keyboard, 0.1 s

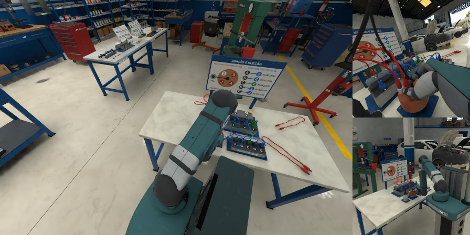R 269 711 531, 3 44 90, 99 -14 4, 3, tips 17 34 124, 17 58 126, 6 45 62. Base. Head -61 46. Camera 1626, 0 72 69, 100 0 0

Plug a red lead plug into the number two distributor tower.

> x3
